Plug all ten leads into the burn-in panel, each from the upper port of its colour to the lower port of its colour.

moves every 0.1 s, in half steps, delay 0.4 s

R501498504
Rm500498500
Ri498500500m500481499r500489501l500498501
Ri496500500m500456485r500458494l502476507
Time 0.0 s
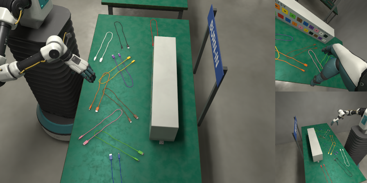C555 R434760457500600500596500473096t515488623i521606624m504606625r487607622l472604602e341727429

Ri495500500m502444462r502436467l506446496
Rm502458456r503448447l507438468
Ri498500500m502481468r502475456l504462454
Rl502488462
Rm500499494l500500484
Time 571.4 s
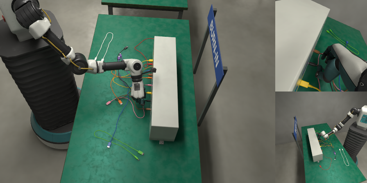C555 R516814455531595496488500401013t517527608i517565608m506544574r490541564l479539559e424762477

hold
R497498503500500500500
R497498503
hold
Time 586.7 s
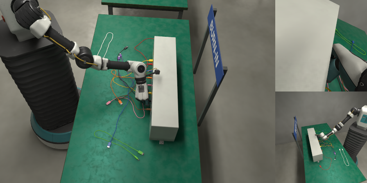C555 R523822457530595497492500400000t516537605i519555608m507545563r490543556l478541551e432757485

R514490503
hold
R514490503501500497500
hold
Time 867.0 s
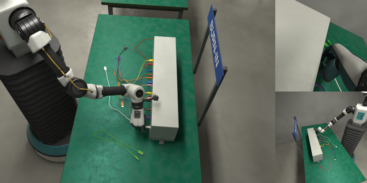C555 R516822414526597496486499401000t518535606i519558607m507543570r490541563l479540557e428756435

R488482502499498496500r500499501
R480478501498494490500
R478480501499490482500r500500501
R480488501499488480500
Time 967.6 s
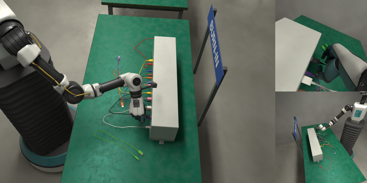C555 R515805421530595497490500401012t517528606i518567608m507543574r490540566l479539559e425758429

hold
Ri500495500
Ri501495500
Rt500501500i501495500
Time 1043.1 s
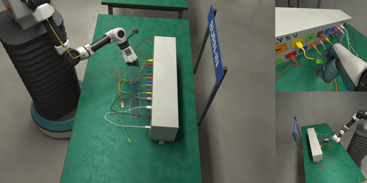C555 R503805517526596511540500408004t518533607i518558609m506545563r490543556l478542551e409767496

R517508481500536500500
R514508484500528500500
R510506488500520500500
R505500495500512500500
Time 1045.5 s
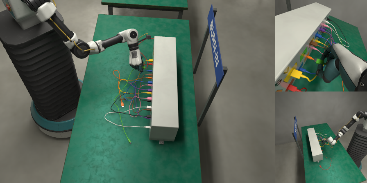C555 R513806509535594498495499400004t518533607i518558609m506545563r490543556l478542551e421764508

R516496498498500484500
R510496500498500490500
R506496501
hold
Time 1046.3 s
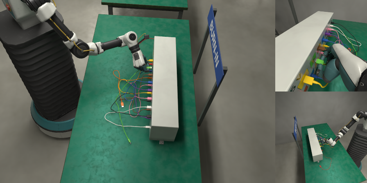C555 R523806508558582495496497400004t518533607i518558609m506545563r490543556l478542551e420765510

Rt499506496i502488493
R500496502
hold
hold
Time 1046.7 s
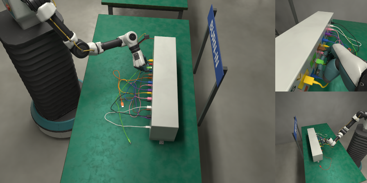C555 R523806508558582495496497400004t518533607i518558609m506545563r490543556l478542551e420765510

R500496502
hold
hold
hold
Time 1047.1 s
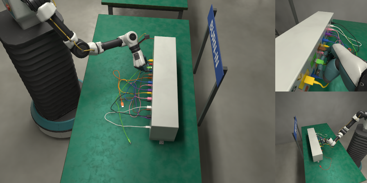C555 R523805508558582495496497400004t517533607i518558609m506545563r490543556l478542551e421765510

R496496501
hold
R496494501
R496492503
hold
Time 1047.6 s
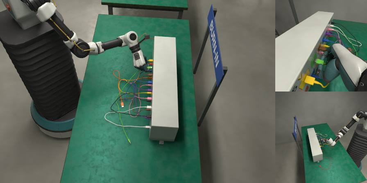C555 R524805508557582495496497400004t517533607i518558609m506545563r490543556l478542551e421765510

hold
R500496500
hold
hold
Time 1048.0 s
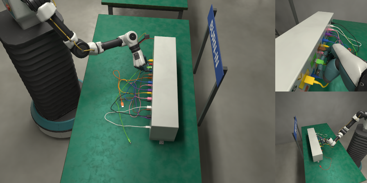C555 R523805508558582495496497400004t517533607i518558609m506545563r490543556l478542551e421765510

hold
R498496502500504500500
R498496502500506500500
hold
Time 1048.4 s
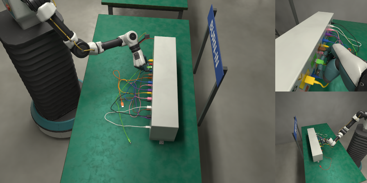C555 R523805508558582495496497400004t517533607i518558609m506545563r490543556l478542551e421765510

R498498502500502500500
R500496502
hold
R500496500
hold
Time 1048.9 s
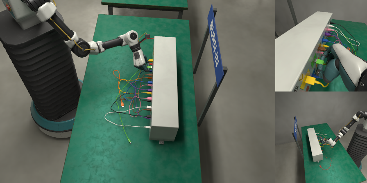C555 R524805508557582494493497400004t517533607i518558609m506545563r490543556l478542551e422765511

hold
R500494502500500502500
R500494502503500504500t501508495i503486491
R500494502503500506500t501510494i503484490
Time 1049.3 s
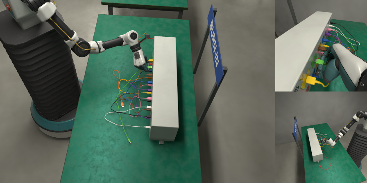C555 R524805508557582494493497400004t517533607i518558609m506545563r490543556l478542551e422764512

R502494502501500508500t502513493i504483489
R502492502501502508500t502514492i504481487
R502492502501502508500t502516490i504480485
Rt502517489i505479484
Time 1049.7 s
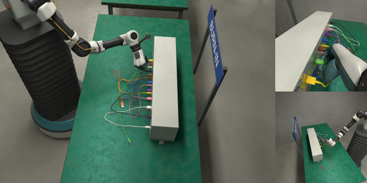C555 R524805508556583494492498400004t517533607i518558609m506545563r490543556l478542551e422764512

hold
Rt502517490
hold
hold
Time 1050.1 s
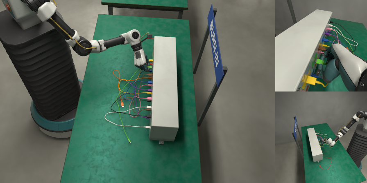C555 R524805509552586495492499400003t517533606i518557609m506545563r490543556l478542551e424763513

R502494502502502502500
R502492502505502505500
R502492502507502505500
R503492504507502505500
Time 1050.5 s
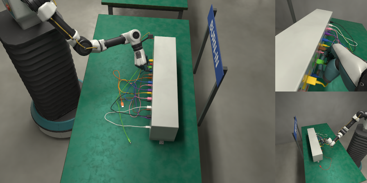C555 R524805508551586495492499400003t517533606i518557608m506545563r490543556l478542551e425763513

R505492503503498506500
R504492501495496505500
R505494503490498502500
R503496506490502498500
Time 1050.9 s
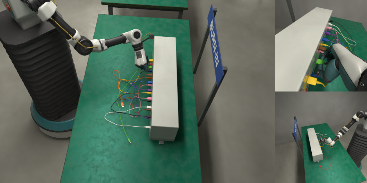C555 R524805509548588496490501400003t516533606i518557608m506545563r490543556l478542551e426762513

R503496504497504494500
R505494503505502495500
R505494503
hold
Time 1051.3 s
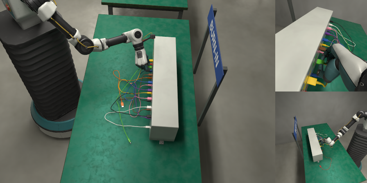C555 R524805508545589495491499400003t516533606i518557608m506545563r490543556l478542551e427761514

hold
R505494503508500499500
R505494503516502498500
R505492503510504500500
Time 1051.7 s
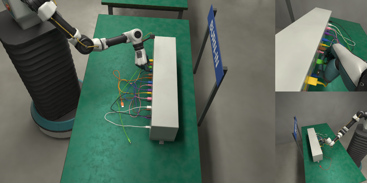C555 R524805508547588495489500401003t516533606i518557608m506545563r490543556l478542551e427762514

R505492505499504506500
R505492505491500509500
R505492505489494508500
R505492503488492502500
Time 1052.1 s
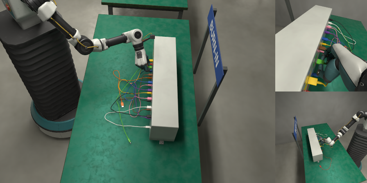C555 R524805509548588499488505401003t516533606i518557608m506545563r490543556l478542551e427761512

R505494503487492496500
R505496503495498491500
R505496505504502489500t504517490i505479486
R507494505511504494500
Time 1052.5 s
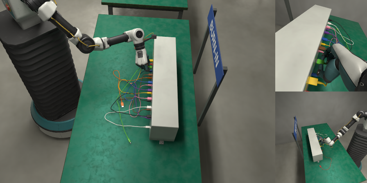C555 R524804509544590496487502401003t516533606i518558608m506545563r490543556l478542551e429760515

R507492503510500500500
R507492503
hold
R507494505502500500500
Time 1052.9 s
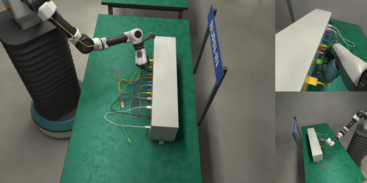C555 R524805508547588493489498401003t516533606i518558608m506545563r490543556l478542551e427761515

hold
hold
hold
R507494503508498499500
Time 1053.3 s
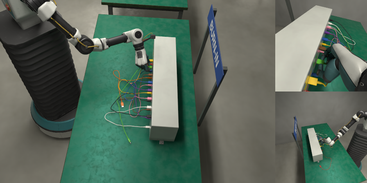C555 R524805509546589497489503401003t517533606i518557608m506545563r490543556l478542551e427761514

R506494501512496498500
R506494501505494495500
R504496501495494493500
R505496503487500494500
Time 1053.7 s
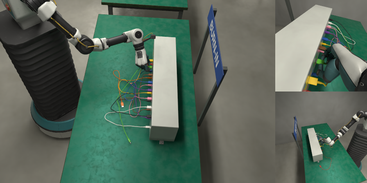C555 R524805509546589498488503401003t517533606i518557608m506545563r490543556l478542551e428761514

R505496505485504494500
R507494505486506500500
R507492505491506505500
R507490505500502510500
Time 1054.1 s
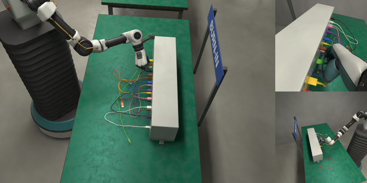C555 R524805509549587501492506401003t517533606i518557608m506545563r490543556l478542551e426762511

R507490503509496509500
R506492499516492502500
R506494499516492496500
R506494501505498493500
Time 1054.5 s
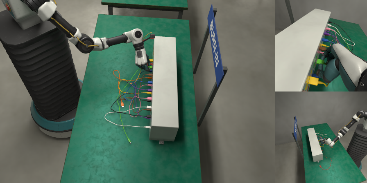C555 R524805509547588492487498401003t517533606i518558608m506545563r490543556l478542551e427761516

R507496503495502495500
R505494505493502497500
R505494505496502499500
hold
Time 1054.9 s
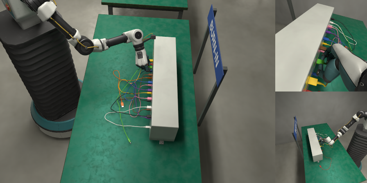C555 R525804509546589502491506401003t517533606i518557608m506545563r490543556l478542551e427761512

hold
R506494501506498501500
R508494501510498500500
R509494503504496497500
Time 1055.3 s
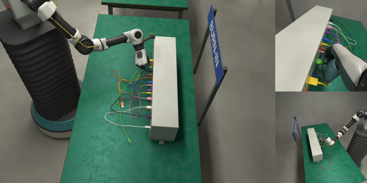C555 R525805509547588498489503401003t517533606i518558608m506545563r490543556l478542551e427761513

R509494503495496495500
R509494505489498494500
R509494505489502496500
R509494507490506500500
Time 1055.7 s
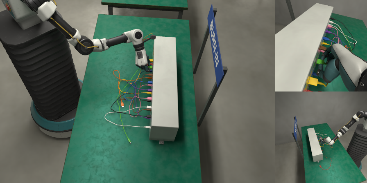C555 R525805509547588501490507401003t517533606i518558608m506545563r490543556l478542551e427761512

R511492506494504503500
R511490504503500506500
R512490502509496507500
R512492500512494502500
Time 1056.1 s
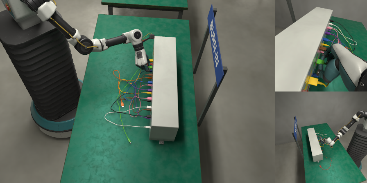C555 R525805508549587496490501400003t517533606i518558608m506545563r490543556l478542551e427762514

R512492502510494496500
R513494504503498493500
R513494506495502495500
hold
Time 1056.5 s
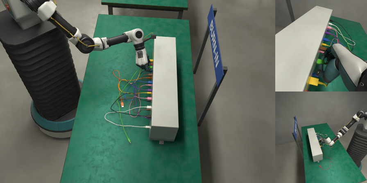C555 R525805509545589497489503401003t516533606i518558608m506545563r490543556l478542551e428761515

hold
hold
hold
R507492505502498500500
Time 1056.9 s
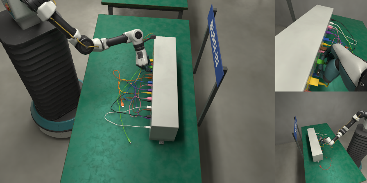C555 R526805509548588498490504401003t516533606i518558608m506545563r490543556l478542551e428761513

R509492505
R511492504498500498500
R511492506491502497500
R513492508496500499500
R513490506502498502500t505517490i505479485
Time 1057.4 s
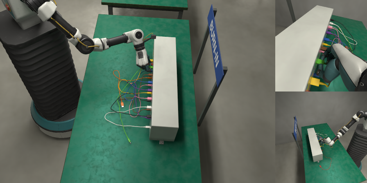C555 R526805509547588498490504401003t517533606i518558608m506545563r490543556l478542551e428761514

R513490506
hold
hold
R509492507
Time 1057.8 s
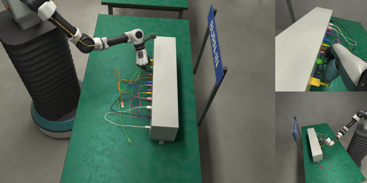C555 R526805508547588496489501401003t516534606i518558609m506545563r490543556l478542551e428760515

R505492505
R501494504
R499494504502500498500
R498496502
R496496503
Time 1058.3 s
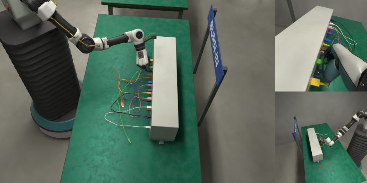C555 R526805508547588497489503401003t516534606i518558608m506545563r490543556l478542551e429760515

hold
hold
Rt503513493i504484490
Rt501505498i501494497
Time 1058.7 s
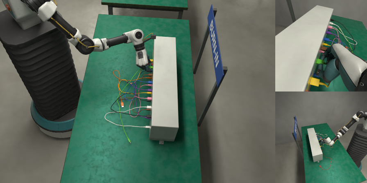C555 R526805508548588498490503401003t517533606i518558608m506545563r490543556l478542551e428761513

Rt500499500i500501500
Rt500496501i500503500
Rt500495500i499504499
Rt500490500i499510499m500499505r500500503l500498504
Rt500495500i499511499m500499506r500499504l500499503
Rt499497499i499506499m500500506r500498507l501498506
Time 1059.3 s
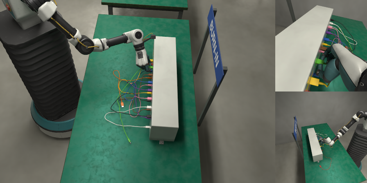C555 R525805509548588498490503401005t518532607i518560609m506545563r490543556l478542551e427761513

R494494501i500501500m500500506r500499504l501499503
R482486503498498502500i500498500m500500506r500501503l500500502
R470478501497496505500r500500502l500500502
R460478500495494507500r500500502
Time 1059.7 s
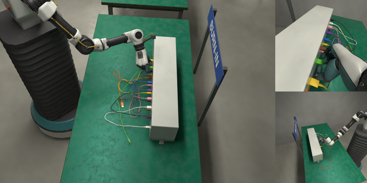C555 R526805508548588498489503401016t518526607i517568608m506544566r490542558l478540553e427761513

R455486499495492507500t500501500
R467492499497494505500r500499501l500500502
Rr500499501
Rl501500501
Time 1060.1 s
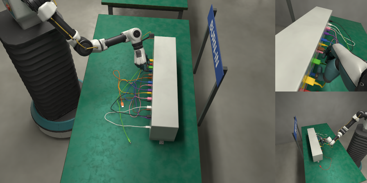C555 R522802509546589498491502400017t517525606i517569608m506544574r490542564l478540557e425762511

Rr500500501
Rr500500501
R490494498t500502500i500498500
R472490488t501505499i501495498m500500498r500500498l500500498
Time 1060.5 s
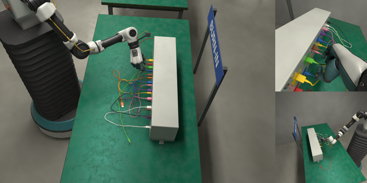C555 R516801508543590498495500400016t517525606i517569608m506544574r490541565l478539559e422764507

R452486475t500502500i500498500m500499500r500499500l500499500
R434482466t500499500i500500501m500500501r500500501l500500501
R423480461t500498501l500500501
R421480462i500501500
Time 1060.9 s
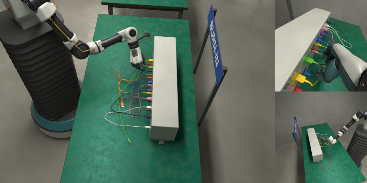C555 R516801508543590498495500400015t517526606i517568608m506544574r490540566l479539559e421764506

R430482468
R448488478
R470492486
R487494496
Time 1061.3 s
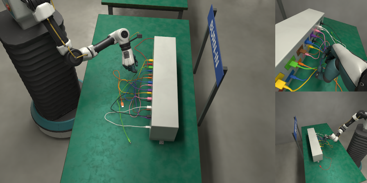C555 R504799502544590498495500400013t517527606i517567608m506543574r490540566l479539560e414764492

hold
hold
hold
hold
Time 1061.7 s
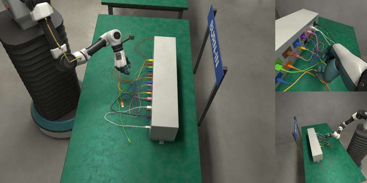C555 R493796496544590498495500400014t517527607i517567607m506544575r490540566l479539560e408759478

hold
B499498499
B497494494
B493487488
B490480483
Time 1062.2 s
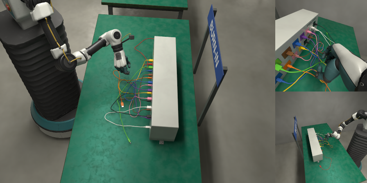C555 R493796497543590498495500400014t517527607i517567607m506544575r490540566l479539560e408759478

B487474478
B484470474
B482467471
B482467471
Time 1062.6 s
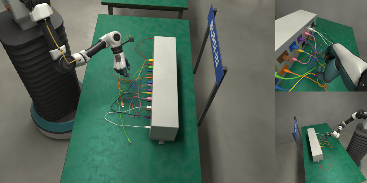C555 R493796490543590496492500400014t517527607i517567607m506544575r490540566l479539560e407759474

B483467471
R497496505 B484469473
B486473476
B488478481
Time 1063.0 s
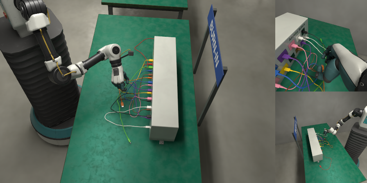C555 R490796463543590493484500401014t517527607i517567607m506544575r490540566l479539560e404758456

B492484486
R500496506498500501500 B495490491
hold
hold
